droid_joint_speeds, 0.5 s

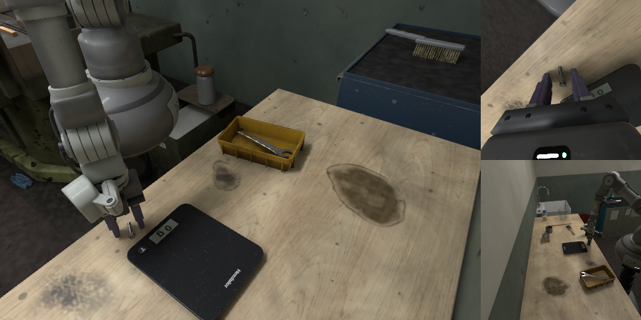R joints 89 49 4 121 -16 10 2, 60 -391 21, 0 0 -100, 95 30 0, 38. Torso joints 275. Camera 238 -812 528, 11 75 -65, 99 -15 -1

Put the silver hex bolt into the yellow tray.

[-0.01, 0.02, 0.00, -0.01, 0.00, -0.01, 0.00, 1.00, 0.000]
